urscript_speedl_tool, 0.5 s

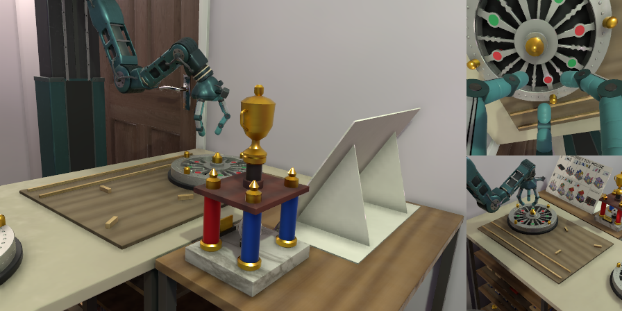R -70 199 1121, 1 100 0, -100 1 -10, 46, tips 0 -31 152, 27 16 152, -27 16 152. Base. Camera 353, 1 24 97, 100 -5 0

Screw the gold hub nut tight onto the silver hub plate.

speedl(in_tool([-0.083, 0.110, -0.061, -0.01, 0.00, 0.00]), a=5)
rq_move(175)
set_thumb([0.000, 0.000, 0.000])
set_index([0.000, 0.000, 0.000])
set_middle([0.000, 0.000, 0.000])
set_base([0.000, 0.000, 0.000])
